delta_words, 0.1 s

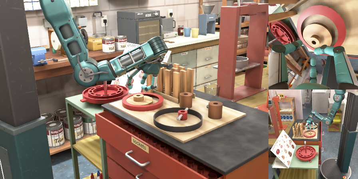R 12 391 1206, -34 89 31, -24 23 -94, 49, tips 0 -44 152, 10 6 137, -38 22 152. Base. Camera 481, -1 32 95, 100 4 0

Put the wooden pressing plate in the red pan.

R right 2 down 22 away 2 tipaway 0 open 1t500500500i500500500m500501500
